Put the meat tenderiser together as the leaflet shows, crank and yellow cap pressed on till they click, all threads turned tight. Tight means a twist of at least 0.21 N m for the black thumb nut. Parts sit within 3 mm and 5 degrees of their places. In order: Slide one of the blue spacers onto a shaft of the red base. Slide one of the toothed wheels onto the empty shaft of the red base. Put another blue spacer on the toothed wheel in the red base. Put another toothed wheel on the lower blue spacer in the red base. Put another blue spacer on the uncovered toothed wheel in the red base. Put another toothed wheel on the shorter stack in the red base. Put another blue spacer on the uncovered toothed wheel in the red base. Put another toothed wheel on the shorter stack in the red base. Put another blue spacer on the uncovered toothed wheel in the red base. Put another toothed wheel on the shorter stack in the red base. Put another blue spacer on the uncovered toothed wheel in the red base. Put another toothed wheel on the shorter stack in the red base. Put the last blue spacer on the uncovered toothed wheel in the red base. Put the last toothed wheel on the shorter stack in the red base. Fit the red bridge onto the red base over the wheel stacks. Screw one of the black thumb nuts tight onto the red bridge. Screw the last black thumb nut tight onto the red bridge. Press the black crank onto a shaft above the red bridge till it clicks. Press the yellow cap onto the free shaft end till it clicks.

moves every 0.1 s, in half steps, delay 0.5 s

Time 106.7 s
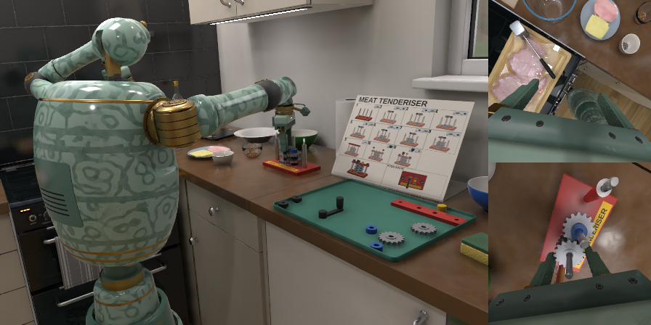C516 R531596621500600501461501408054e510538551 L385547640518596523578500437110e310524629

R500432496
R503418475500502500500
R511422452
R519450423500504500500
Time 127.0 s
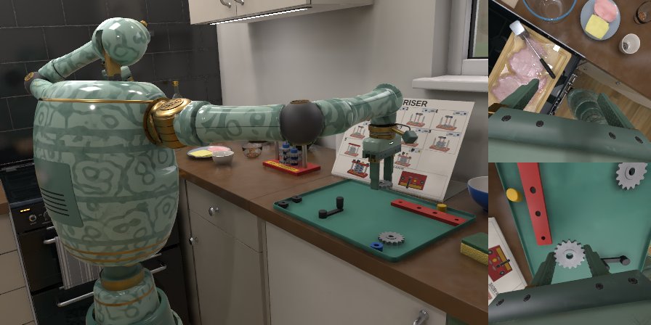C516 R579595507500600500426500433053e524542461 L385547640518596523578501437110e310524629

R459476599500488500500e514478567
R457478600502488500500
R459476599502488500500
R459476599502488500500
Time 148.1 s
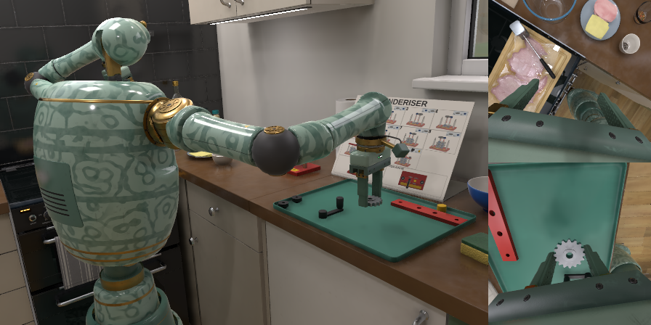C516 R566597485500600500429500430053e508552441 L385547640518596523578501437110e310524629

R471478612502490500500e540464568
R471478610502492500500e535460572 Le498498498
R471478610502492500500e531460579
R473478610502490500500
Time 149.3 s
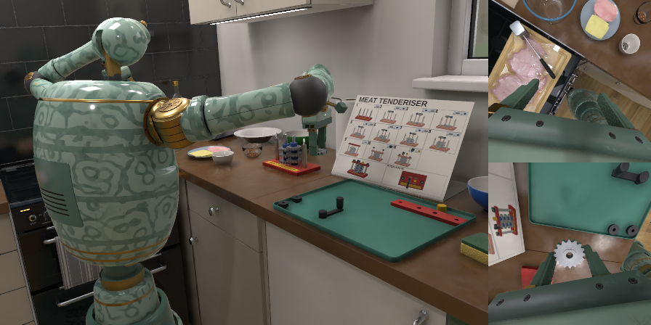C516 R547583556499600500445500417053e530532484 L385546640518596523578501437110e309524629

R471488612502490498500
R471490612502492498500
R473490612502492500500
R474494606502490500500
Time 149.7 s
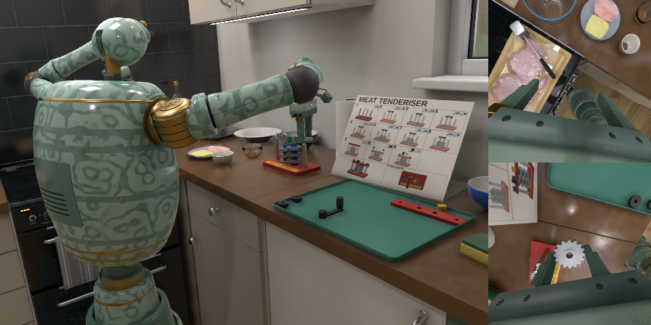C516 R541579580499600500450500413053e530527506 L385547640518596523578501437110e309524629

R480504585502492498500
R487514558502494498500
R495512529
R501504508
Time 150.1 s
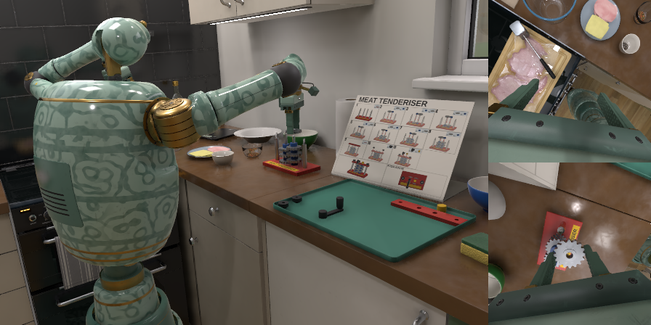C516 R535576604499600500456499410053e522526530 L385547640518596523578501437110e309524629

R502498500
hold
hold
R500504498
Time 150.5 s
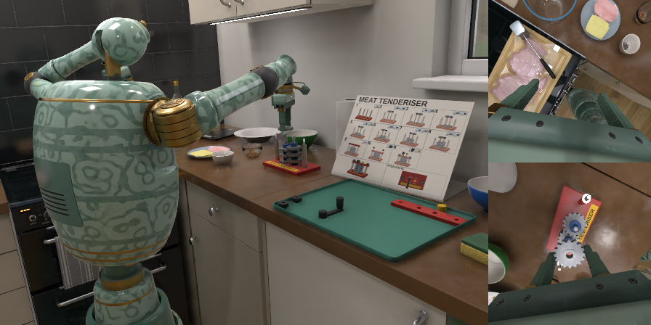C516 R531578620499600500462500408053e508528551 L385547640518596523578501437110e309524629

R500510498
R500516498
R500522498
R498534498
R498542500
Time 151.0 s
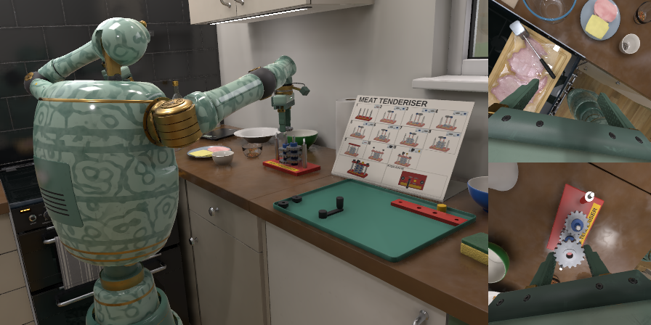C516 R531578621499600501462500408053e507529552 L385547640518596523578500437110e309524629

R500538500
R500530498
R498514498
hold
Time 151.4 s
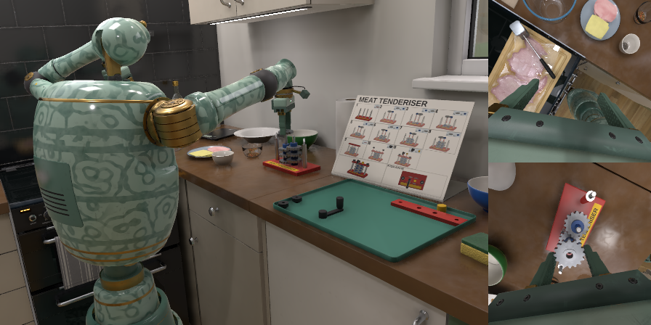C516 R531582620499600501461500408053e508531552 L385547640518596523578500437110e309524629

hold
R500500500500500500510
hold
hold
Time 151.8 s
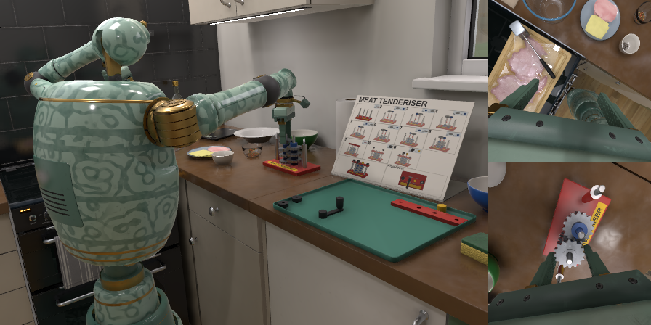C516 R531590621499600501461500408053e510535551 L385547640518596523578500437110e309524629

R500498498
R500492498
R502464496
R505438489
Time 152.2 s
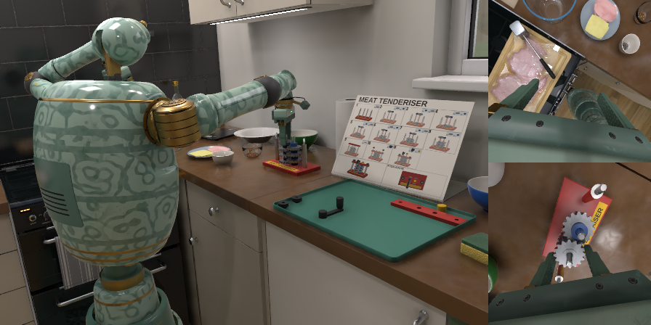C516 R531590621499600501461501408063e510535551 L385547640518596523578500437110e309524629

R522440461500506500500
R538460431500510500500
R552480411500512500500
R555494405500512500485
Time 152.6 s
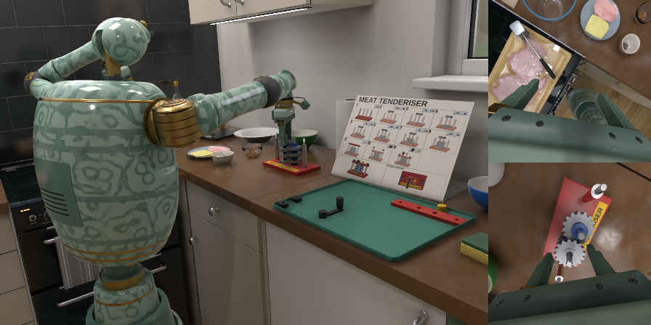C516 R531590621499600501461501408063e510535551 L385547640518596523578500437110e309524629

R553498405498512502500
R552500407498512502500
R553504407498514500500
R553510405500514500500
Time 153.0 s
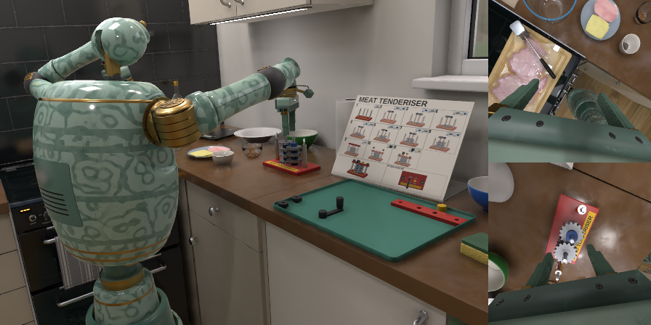C516 R535579613500600501458501409063e515528543 L385547640518596523578500437110e309524629

R553514407500512500500
R553520407498512500500
R552522407498512500500
R552524409500512500500
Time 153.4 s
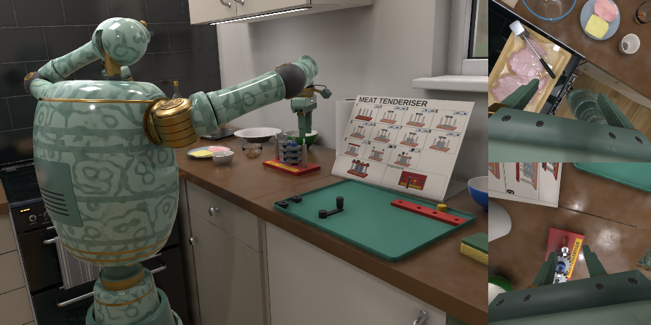C516 R547578593499600501450501413048e525527524 L385547640518596523578500437110e309524629

R552524409500512500500
R552524409498514500500
R552522409498514500500
R552522409500512500500
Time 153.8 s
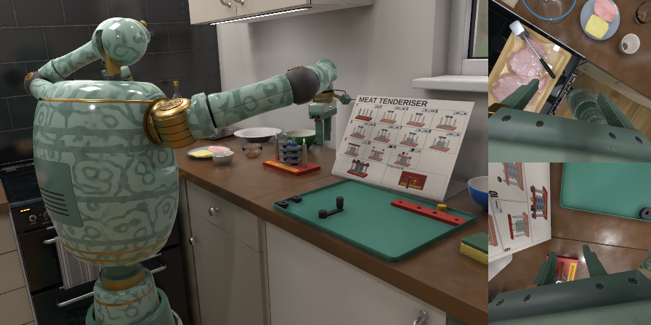C516 R558582573499600501442501419048e530528506 L385546640518596523578500437110e309524629

R552524407500512498500
R552524407498512498500
R552522409498512500500
R550522412500512500500
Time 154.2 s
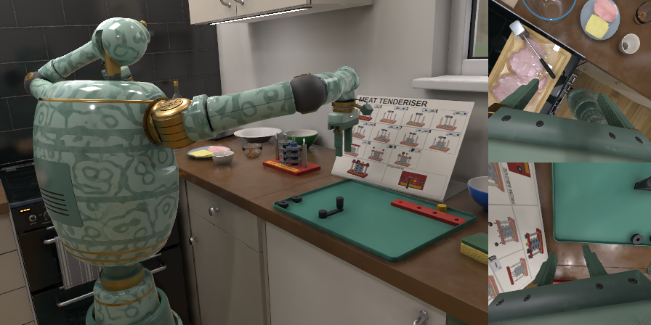C516 R570587553499600501434500425048e531532492 L385546640518596523578500437110e309524629

R552522409500514498500
R552524407498514498500
R552524409498512500500
R548526416500512500500
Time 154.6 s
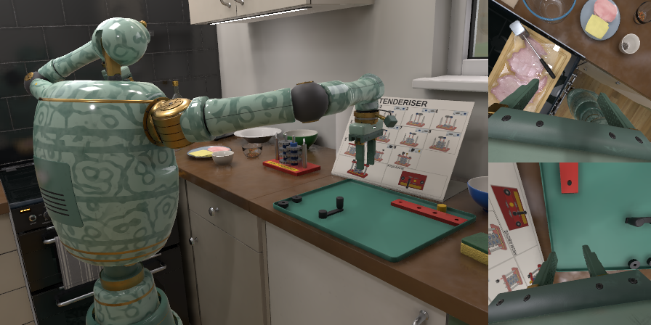C516 R581592534500600501428500431048e530536482 L385546639518596523578500437110e309524629

R537536435500510498500
R523544457500508498500
R512528480
R505508495
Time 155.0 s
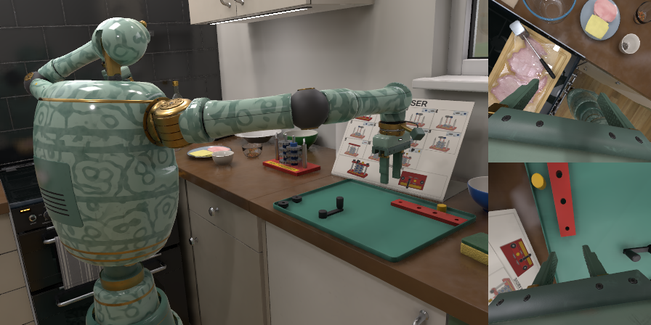C516 R592598514500600501421500438048e530539478 L385546639518596523578500437110e309524629

hold
hold
hold
hold
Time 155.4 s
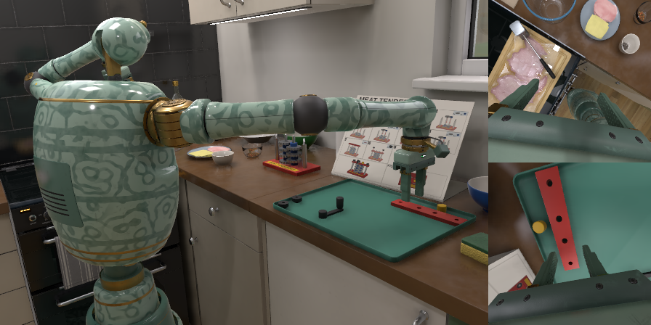C516 R600605500500600501417500445048e531543482 L385546639518596523578500437110e309524629

R498500500
hold
R500500500
hold
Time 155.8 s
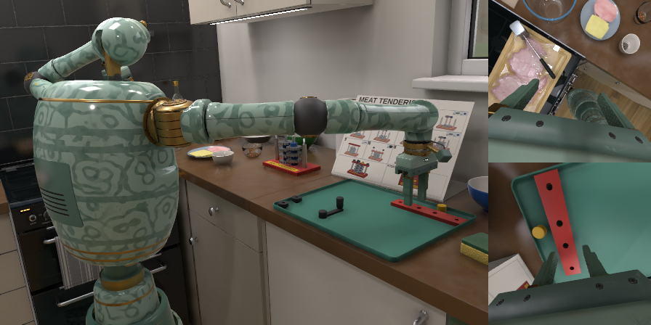C516 R601607499500600501416500445048e531544483 L385546640518596523578500437110e309524629

hold
hold
B500497500
B500490500
B501484500
